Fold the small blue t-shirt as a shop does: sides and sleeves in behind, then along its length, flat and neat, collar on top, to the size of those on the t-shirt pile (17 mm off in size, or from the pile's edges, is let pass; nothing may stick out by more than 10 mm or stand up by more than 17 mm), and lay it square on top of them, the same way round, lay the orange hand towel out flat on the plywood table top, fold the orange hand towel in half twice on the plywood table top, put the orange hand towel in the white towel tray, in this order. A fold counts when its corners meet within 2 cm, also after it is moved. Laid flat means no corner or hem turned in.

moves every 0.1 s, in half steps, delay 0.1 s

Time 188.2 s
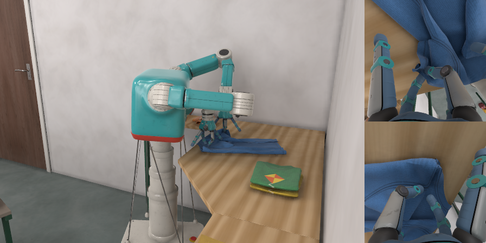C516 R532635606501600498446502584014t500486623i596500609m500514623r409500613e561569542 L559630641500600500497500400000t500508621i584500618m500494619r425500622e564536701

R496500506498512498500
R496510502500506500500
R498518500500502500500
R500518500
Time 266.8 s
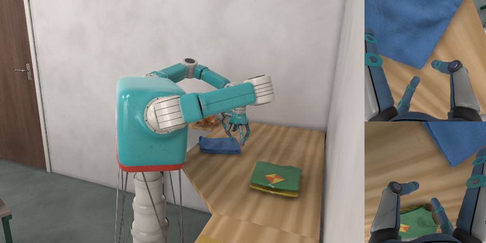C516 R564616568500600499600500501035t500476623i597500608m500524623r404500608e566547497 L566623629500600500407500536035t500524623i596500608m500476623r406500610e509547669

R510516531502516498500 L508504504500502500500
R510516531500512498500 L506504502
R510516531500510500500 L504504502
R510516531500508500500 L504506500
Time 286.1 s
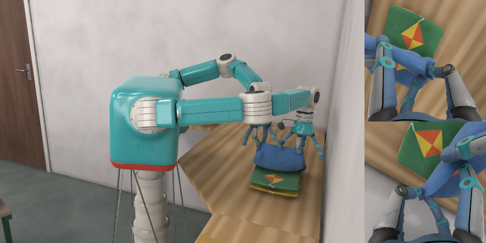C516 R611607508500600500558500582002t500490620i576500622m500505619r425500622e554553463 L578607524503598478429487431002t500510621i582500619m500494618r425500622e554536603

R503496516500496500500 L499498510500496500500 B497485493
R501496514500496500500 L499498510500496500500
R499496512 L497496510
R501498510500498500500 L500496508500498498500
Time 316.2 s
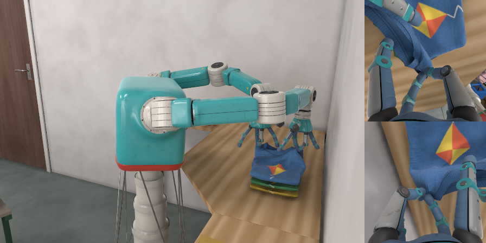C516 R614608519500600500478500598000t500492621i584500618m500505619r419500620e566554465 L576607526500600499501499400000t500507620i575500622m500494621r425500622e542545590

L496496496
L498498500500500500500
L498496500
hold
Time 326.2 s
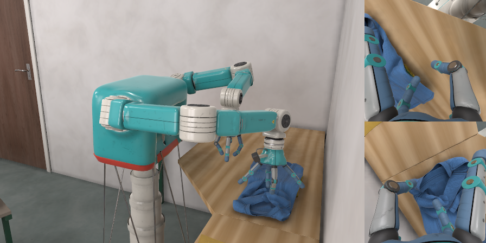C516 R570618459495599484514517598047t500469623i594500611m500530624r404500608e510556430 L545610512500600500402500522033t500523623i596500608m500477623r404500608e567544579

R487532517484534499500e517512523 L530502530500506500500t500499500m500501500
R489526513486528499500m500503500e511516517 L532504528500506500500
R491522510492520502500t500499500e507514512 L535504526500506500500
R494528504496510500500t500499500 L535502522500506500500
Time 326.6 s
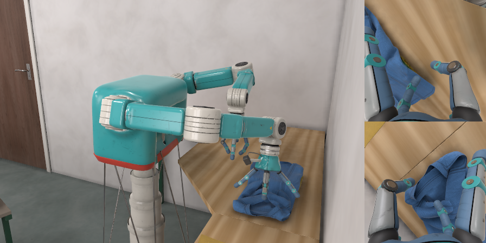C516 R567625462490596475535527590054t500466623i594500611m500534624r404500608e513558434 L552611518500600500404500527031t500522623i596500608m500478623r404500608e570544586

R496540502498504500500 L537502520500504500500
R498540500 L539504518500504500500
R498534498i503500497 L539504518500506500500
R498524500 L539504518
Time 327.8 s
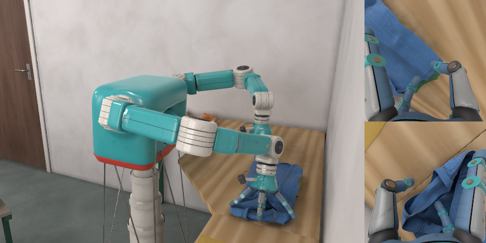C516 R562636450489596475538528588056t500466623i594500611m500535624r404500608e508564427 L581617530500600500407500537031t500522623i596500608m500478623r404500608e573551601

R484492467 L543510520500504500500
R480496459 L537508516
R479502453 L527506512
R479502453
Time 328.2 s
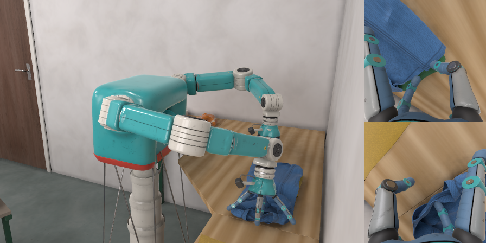C516 R559635443489596474538528588055t500466623i594500611m500534623r404500608e505562423 L588619533499600500408499539031t500522623i596500608m500478623r404500608e573552603

R480496459t500501499i502500498 L502498502
R487486475t500505499m500494499r502500502
R494478492t500504500m500498500r499500500
R498470502t500504499m500494499r501500501
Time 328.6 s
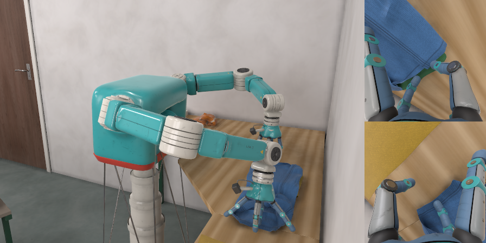C516 R556634436489596475538528588050t500468623i593500611m500532622r404500609e500561418 L589620533500600500408500539031t500522623i596500608m500478623r404500608e574553603

R500462502t500510497i500500499m500485496r503500502
R500462500t500502500i503500497m500498500r500500499
R500464502502498500500t500506499i502500499m500493498r501500500
R502468504504494500500t500497502i505500496m500505502r498500498
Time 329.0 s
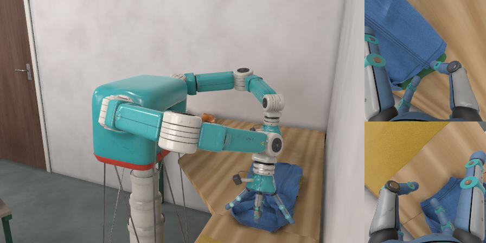C516 R556627436489596475537528589036t500474622i592500612m500524621r408500612e499558417 L589620533500600500408500539031t500522623i596500608m500478623r404500608e574553603

R504470504506492498500r496500496
R506470506506490498500m500504502
R510470509508486498500t500499500
R511472511510484499500t500504499i499500500m500495499r496500497
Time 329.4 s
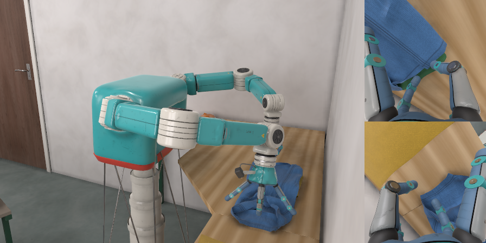C516 R558621437492597479530522593042t500472623i596500609m500527623r408500612e498555417 L589620533500600500408500539031t500522623i596500608m500478623r404500608e573553603

R513474511512482499500t500502500i500500499m500498500r496500496
R515476511514478497500t500504499i499500500m500494498r497500497
R517478513516476497500t500500501i502500499m500500501r497500498e498492500 Le502500500
R517480513516474497500t500503499i501500500m500496499r499500499
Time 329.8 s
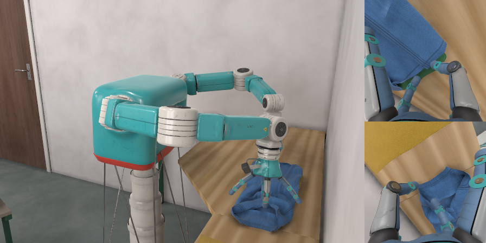C516 R561616439496599487517514598034t500476622i595500609m500523622r405500610e497554417 L589620533500600500408500539031t500522623i596500608m500478623r404500608e573553603

R519482515518472497500t500500501i501500500m500501501r499500499
R517486515516476497500t500502499i499500501m500497499r501500501
R511492511512482497500t500499501m500502501r498500498
R506494506r497500497
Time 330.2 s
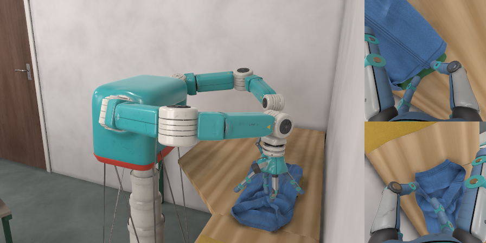C516 R565614443499600498499501600032t500477622i596500609m500522622r406500611e498554417 L589620533500600500408500539031t500522623i596500608m500478623r404500608e573553603

Ri500500499
R498496500500500500500
R498498500i501500499r498500498
L498498498
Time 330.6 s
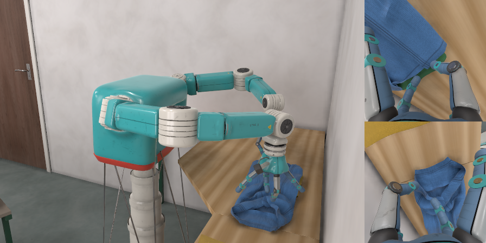C516 R565613443500600500496500600035t500476623i595500609m500524623r406500611e498554417 L589620533500600500408500539031t500522623i596500608m500478623r404500608e573553603

L497508486
L497520474t500499499m500502499
Rr498500498 L497524474t500499500m500501500
L497522482
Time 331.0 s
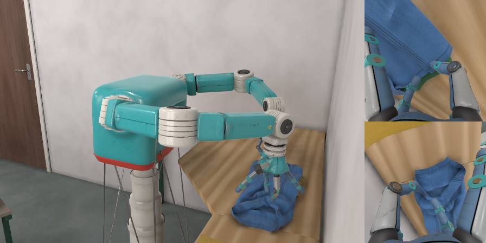C516 R565613443500600500496500600035t500476623i596500608m500524623r407500611e498554417 L589623530500600500408499539029t500521623i596500608m500479623r404500608e573555600

L496520492
Rr498500498 L498520498
L500518500
L498516500
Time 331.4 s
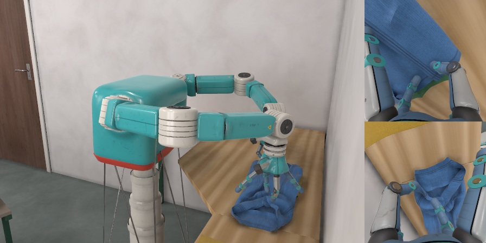C516 R565613443500600500496500600035t500476623i596500608m500524623r408500612e498554417 L589628528499600500408499539029t500521623i596500608m500479623r404500608e573558597

Rr498500498
Rr496500496
hold
L500504500t500501501
L500504500498502498500
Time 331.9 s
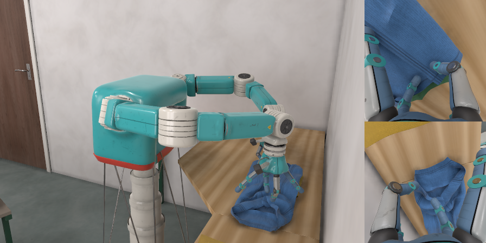C516 R565613443500600500496500600035t500476623i596500608m500524623r408500612e498554417 L589629528499600500408499539029t500521623i596500608m500479623r404500608e573559597

L498504500496502492500
L498502500495500486500
L502502500
L506504500
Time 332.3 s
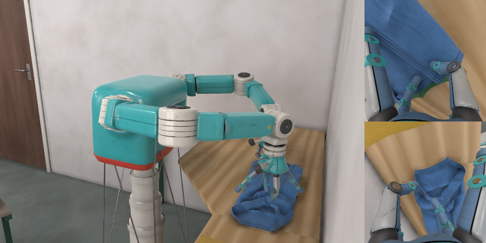C516 R565613443500600500496500600035t500476623i596500608m500524623r408500612e498554417 L589628528505600498408506539029t500521623i596500608m500479623r404500608e574558598

L512504501
L516506501
L522506501
L526506503
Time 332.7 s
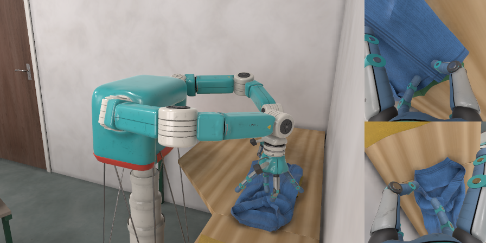C516 R565613443500600500496500600035t500476623i596500608m500524623r408500612e498554417 L591628527505600497408506539031t500523624i596500608m500479623r404500608e574558598

L518506503t500497499
hold
hold
Lt500497499
hold
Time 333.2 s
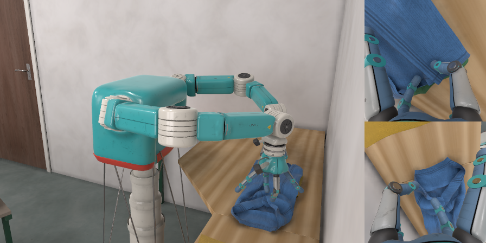C516 R565613443500600500496500600035t500476623i596500608m500524623r408500612e498554417 L594628527505600498408506539030t500522623i596500608m500479623r404500608e573558597

Lt500497500
L504504502
hold
hold
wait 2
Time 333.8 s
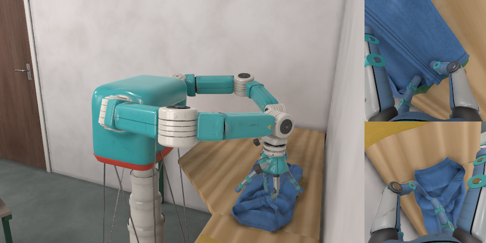C516 R565613443500600500496500600035t500476623i596500608m500524623r408500612e498554417 L594628527505600498408506539029t500521623i596500608m500479623r404500608e573558597

hold
hold
hold
hold
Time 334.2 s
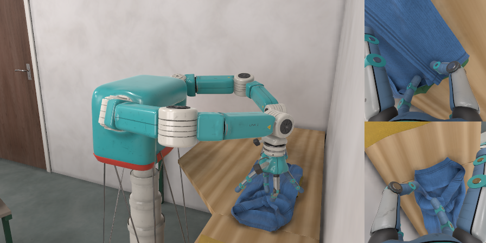C516 R565613443500600500496500600035t500476623i596500608m500524623r408500612e498554417 L594628527505600498408506539029t500521623i596500608m500479623r404500608e573558597

hold
hold
hold
hold
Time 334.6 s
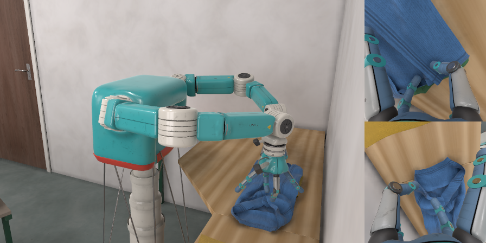C516 R565613443500600500496500600035t500476623i596500608m500524623r408500612e498554417 L594628527505600498408506539029t500521623i596500608m500479623r404500608e573558597

hold
hold
hold
hold
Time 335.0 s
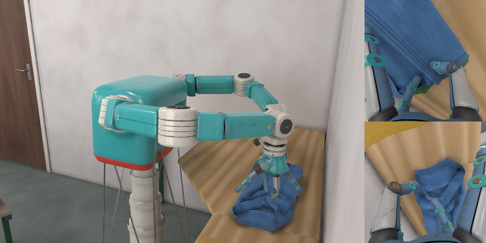C516 R565613443500600500496500600035t500476623i596500608m500524623r408500612e498554417 L594628527505600498408506539029t500521623i596500608m500479623r404500608e573558597

hold
L510504505
L516504505
L516506505
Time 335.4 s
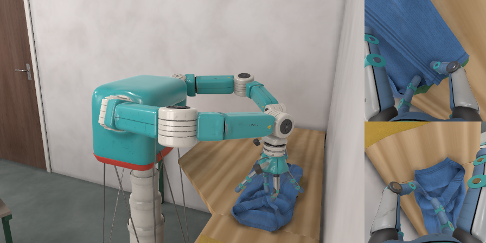C516 R565613443500600500496500600035t500476623i596500608m500524623r408500612e498554417 L594628527505600497408506539029t500521623i596500608m500479623r404500608e573558597

L512502505
L508492504
L504478504
L500464502t500500499
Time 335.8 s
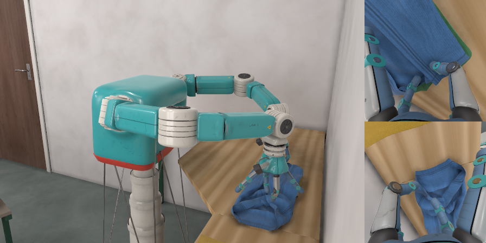C516 R565613443500600500496500600035t500476623i596500608m500524623r408500612e498554417 L597628528505600498408506539028t500520623i596500608m500479623r404500608e573559597

L498456500498500498500t500501500
L500462494t500502500
L505470486
L507476474500500498500
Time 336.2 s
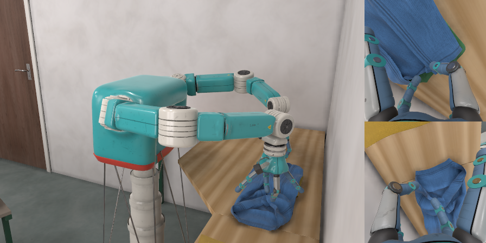C516 R565613443500600500496500600035t500476623i596500608m500524623r408500612e498554417 L597621528506600497408507539028t500520623i596500608m500479623r404500608e573555598

L510482471
L507488480498500498500
hold
hold
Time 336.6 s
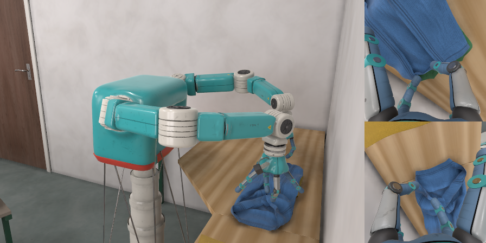C516 R565613443500600500496500600035t500476623i596500608m500524623r408500612e498554417 L599617522507600497408508539029t500521623i596500608m500479623r404500608e572554593

hold
L515500485506500508500
L530504472509500517500
L530508466507500518500
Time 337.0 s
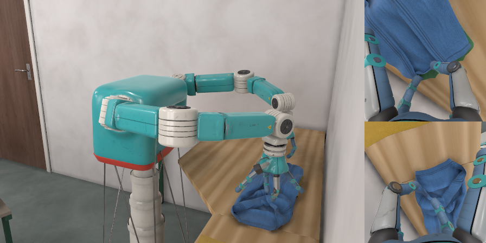C516 R565613443500600500496500600035t500476623i596500608m500524623r408500612e498554417 L602617520504600499408504539029t500521623i596500608m500479623r404500608e571556585

L526510471505500516500
L521512481505500512500
L513512489504500506500
L504514496
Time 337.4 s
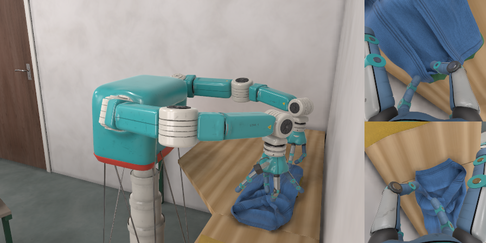C516 R565613443500600500496500600035t500476623i596500608m500524623r408500612e498554417 L607620515493600503408492539029t500521623i596500608m500479623r404500608e565561571

L502516502500498500500
L500518502
L500522500
L500524500
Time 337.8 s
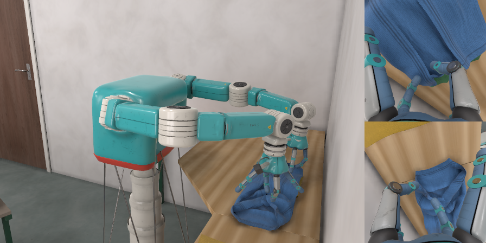C516 R565613443500600500496500600035t500476623i596500608m500524623r408500612e498554417 L607624514492600503408491539029t500521623i596500608m500479623r404500608e563564566

L498524502
L498514502
hold
L496504508
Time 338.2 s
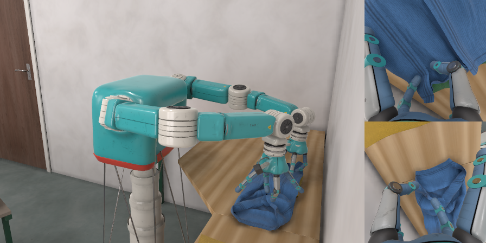C516 R565613443500600500496500600035t500476623i596500608m500524623r408500612e498554417 L608628514492600503408492539028t500521623i596500608m500480622r404500608e562567565

L491502514m500498501
L489502517
L489502519
L489504519m500499501
